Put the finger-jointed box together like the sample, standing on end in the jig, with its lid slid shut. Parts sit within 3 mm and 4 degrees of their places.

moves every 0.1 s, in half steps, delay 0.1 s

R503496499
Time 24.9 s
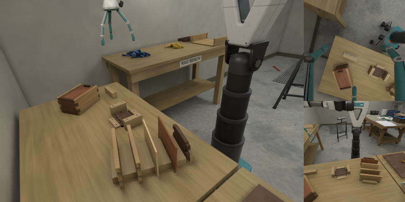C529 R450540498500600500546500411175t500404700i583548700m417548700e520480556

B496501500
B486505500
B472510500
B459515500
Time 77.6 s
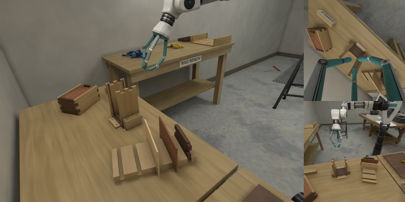C529 R492564436456587479570520432025t500483699i517510699m483510699e613489471

R510508365540474485500e418524445
R510510365540474485500e411524434
R510512365540472485500
R512512366540472485500
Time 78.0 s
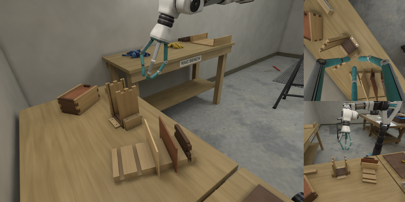C529 R494567415466594493582526448028t500480699i518510700m483510700e599493461

R513514364538472482500
R513514364538474482500
R513516364540474483500
R515516365540474485500
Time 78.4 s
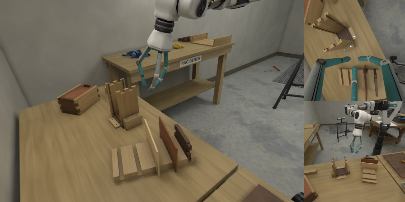C529 R497570392476596512592526470028t500480699i517510700m483510700e583497444

R515518365540472485500e420512363
R514518367540472485500e429508355
R514520367540472485500e436508343
R514522367540472485500
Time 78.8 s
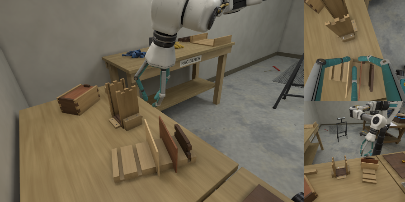C529 R498573374481594527597523488028t500480699i517510700m483510700e570499421

R515526365540472485500
R514528367540474485500
R516532368540474485500
R515538371540474485500
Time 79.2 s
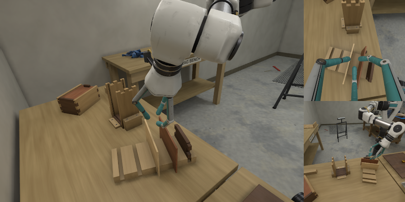C529 R500578354484588545599514507028t500480699i517510700m483510700e565502391

R514548386537474486500
R512554407533476486500
R509542439522482491500
hold
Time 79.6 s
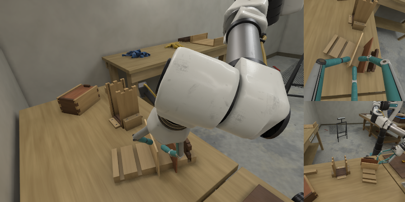C529 R502585337485578560597501523028t500480699i517510700m483510700e570508361

hold
hold
hold
hold
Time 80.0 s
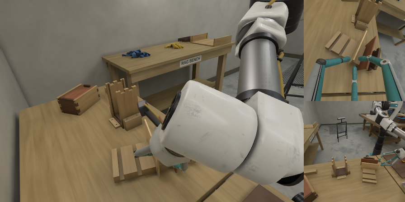C529 R502587335484576562597500526028t500480699i517510700m483510700e571508359

hold
hold
R504498501
hold
hold
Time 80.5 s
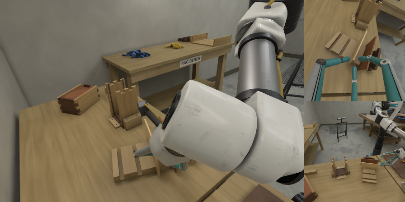C529 R502587335483577562597500526028t500480699i517510700m483510700e571509359

hold
R501518509
R498538518
R497560526
R497568526
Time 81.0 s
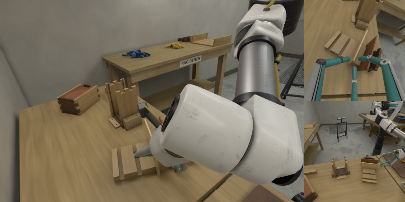C529 R501591337484576562597500525028t500480699i517510700m483510700e571511359

R497568525
R499560521
R498546516
R500532513
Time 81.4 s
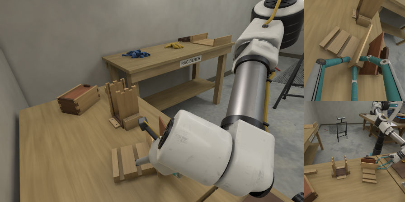C529 R500602341484576562597500525028t500480699i517510700m483510700e574517358

R502518507
hold
hold
hold
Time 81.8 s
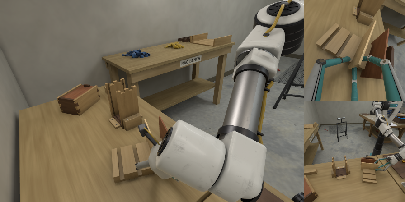C529 R500606342484576562597500526028t500480699i517510700m483510700e575519357

hold
Rt500505500i495497500m504497500
hold
Rt500505500i495497500m504497500
Rt500505500i495497500m504498500
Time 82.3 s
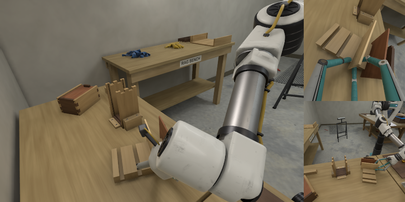C529 R500606342484577562597500526018t500485699i513507700m486508699e575519357

Rt500505500i495497500m504498500
Rt500505500i495497500m504498500
Rt500505500i495497500m504498500
Rt500499500i499499500m504498500
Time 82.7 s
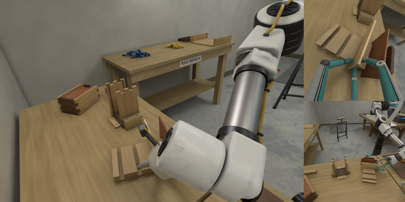C529 R500606342484577562597500526007t500489700i508505700m491506700e575519357

Rt500499500m505497500
Rm505497500
Rm505497500
Rt500516494i480488491m518489491
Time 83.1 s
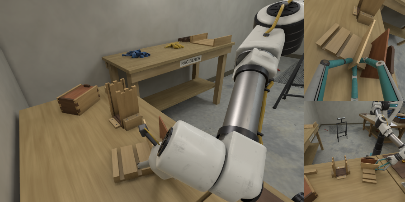C529 R500606342484577562597500526005t500488700i508504700m495504700e575519357

Rt500531485i462478477m535479477
Rt500542477i449471463m547472463
Ri451472464
hold
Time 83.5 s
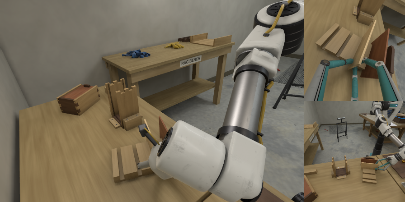C529 R500606342484577562597500525000t500492697i504504699m498504699e575519357

R503486499t500538480m546471465
R503468499e488480509
R501444503494500500500e470462542
R498420510482500496500e456442586
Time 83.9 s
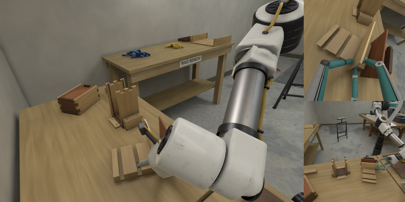C529 R500602342484577562597500525000t500492697i504504699m498504699e573516360

R492402523469500493500
R485394535459500490500
R479392546455502488500
R475396553453504487500
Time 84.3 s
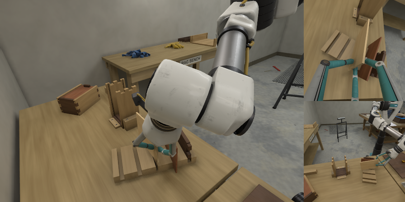C529 R498588345488588546597500525000t500493697i505503699m499504699e565505382

R473406552457510491500
R476424544462522493500
R480438537468532495500
R482448532474538497500
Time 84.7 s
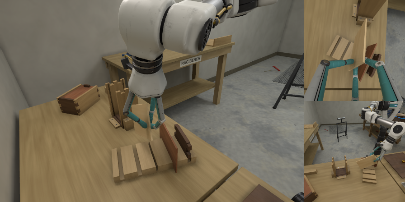C529 R494576352495597525599501516000t500493697i505503699m499504699e565499397

R483452534475542497500
R483454534477542500500
R485456535476542502500e502482541
R485456535476542502500
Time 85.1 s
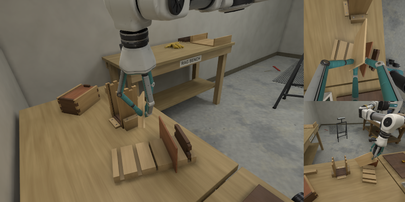C529 R491569357500599512600501492000t500493697i505503699m499504699e565496404

R485456535477544505500
R485458535477544505500
R485460535476542506500
R485460535478542509500
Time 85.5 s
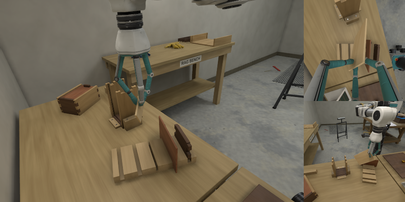C529 R488562362499600498595500468000t500493697i505503699m499504699e567494413

R487460536478542509500
R488460534479542512500
R489460536478542513500
R487462536480542514500
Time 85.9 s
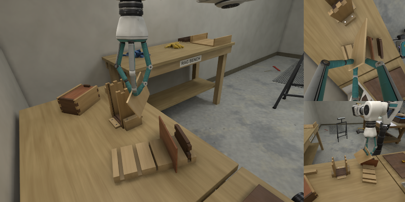C529 R485556367491599487585501447000t500493697i505503699m499504699e571494423

R487462536480544514500
R490464535482544515500
R488464534483542517500e533498561
R488462534484542520500
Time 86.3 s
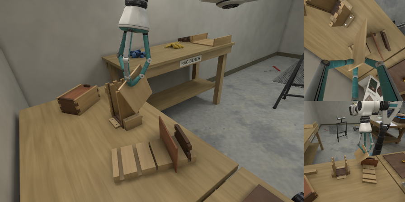C529 R481551372479596480569500427000t500493697i505503699m499504699e576494434

R488462534484542520500
R488464532484542520500
R488466532486542521500
R488468532488542521500
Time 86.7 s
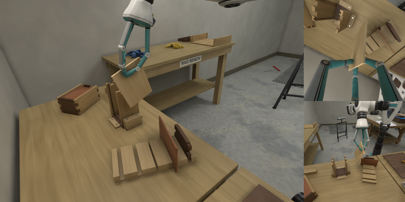C529 R478545378463591479550500413000t500493697i505503699m499504699e581494442

R488466532490542522500
R488468532492542523500
R487468529494542523500
R487468531494544523500
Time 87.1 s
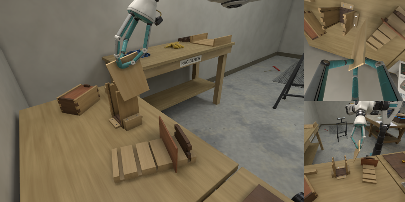C529 R474540384448584486527501404000t500493697i505503699m499504699e585495448

R485470529496544524500
R485470531497542525500
R485472529499542525500
R485472531499542525500
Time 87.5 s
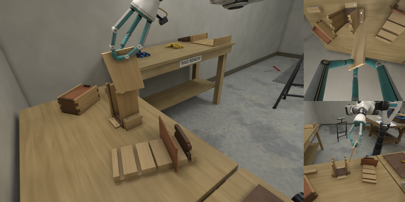C529 R470535390435576498503501400000t500493697i505503699m499504699e587497449

R483472530501542526500
R483472530504544525500e489510483
R480474531503544520500
R478472532503546514500
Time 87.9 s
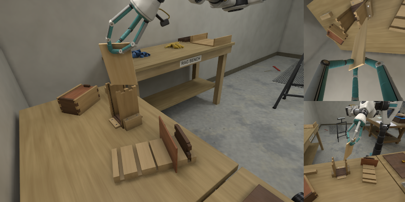C529 R466531397427567516479500402000t500493697i505503699m499504699e585499446

R474472535502548507500
R472472537501550504500
R469476538501550503500
R469480540502550501500
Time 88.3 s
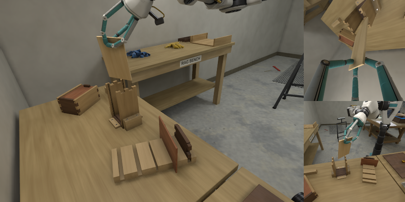C529 R462527404432564535453500411000t500493697i505503699m499504699e578499437

R471486540502550501500
R471496540500550500500
R474512535500550500500
R478530526500548500500
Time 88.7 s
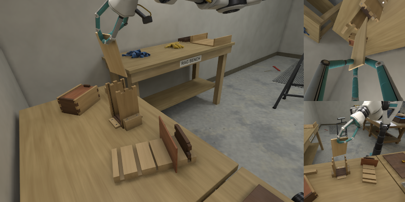C529 R457526412445565553431500428000t500493697i505503699m499504699e571498424

R486532514502540501500
R496520505502526501500
hold
hold
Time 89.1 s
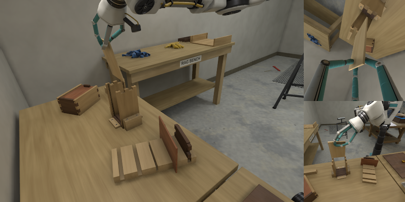C529 R455531415455565562419500441000t500493697i505503699m499504699e568499413

hold
R503498499
hold
hold
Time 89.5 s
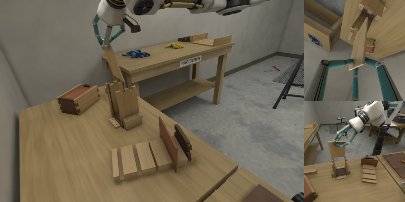C529 R455531415456564562419500442000t500493697i505503699m499504699e568499413

R504498499494498506500
R506502502487498512500
R504504506481498517500e517510547
R504504508481498519500
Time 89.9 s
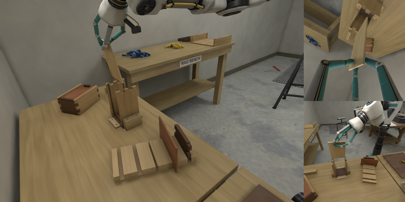C529 R455532415452565558419493441000t500493697i505503699m499504699e569500417

R504506506481498519500
R503508503481498519500
R503512503
R504516501491500507500
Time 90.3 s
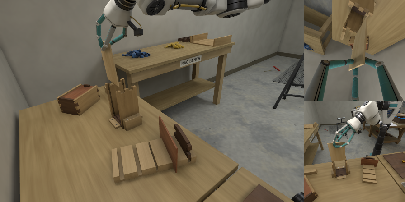C529 R455533416445566551421479442000t500493697i505503699m499504699e573502425

R503514497
hold
hold
hold
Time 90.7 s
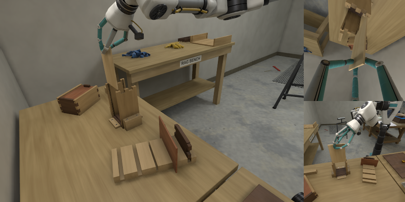C529 R455536416444566550421477443000t500493697i505503699m499504699e573503425

hold
R505500498
R505504498
R505508498
R504510499
R504510499
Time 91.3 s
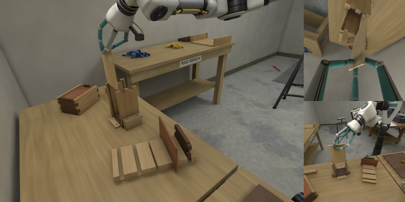C529 R455537416444566550421477442000t500493697i505503699m499504699e573504425

R504510499
hold
hold
hold
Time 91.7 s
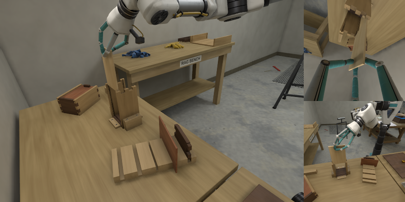C529 R455539416444566550421477443000t500493697i505503699m499504699e574505426

R503496497
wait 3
R503518499501500498500
R503542499
R501576498
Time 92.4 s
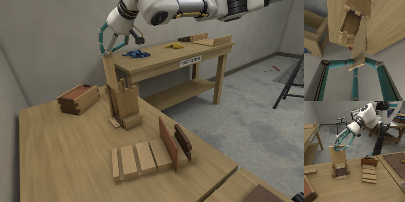C529 R455540416444567550421477443000t500493697i505503699m499504699e574506425

R500596500e506532494
R503612499
R504616501
R504620499
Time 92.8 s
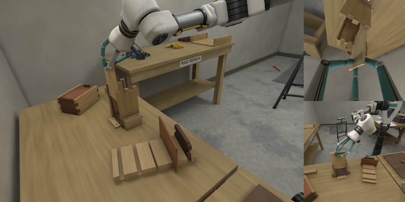C529 R454556416445567550421478443000t500493697i505503699m499504699e575512424

R504616499498498499500
R503596499
R503570499
R503546499
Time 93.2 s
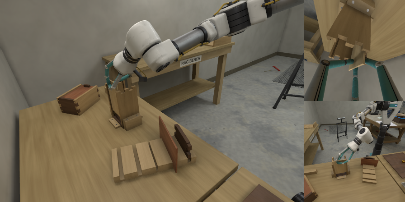C529 R454575416445567549421478442000t500493697i505503699m499504699e576519421

R505532498
hold
hold
R503500499
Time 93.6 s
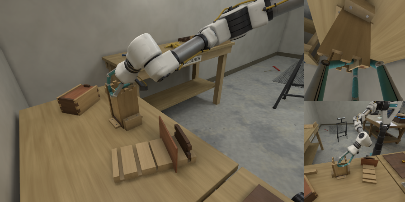C529 R455580416445567549422478442000t500493697i505503699m499504699e577521420

hold
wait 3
Rt500528487i461477476m535477476
Rt500510496i486492494m513491494
Rt500499500i501500500m499500500
